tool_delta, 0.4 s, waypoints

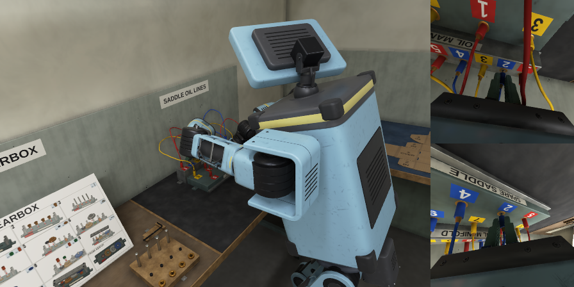R -17 694 1196, -60 80 -5, 9 0 -100, 11. L -183 660 1206, -45 82 37, -64 0 -77, 11. Base. Camera 760, -3 44 90, 100 8 0

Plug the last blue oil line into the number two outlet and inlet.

R514500513500503500489 L518502517500502500489 B500499500
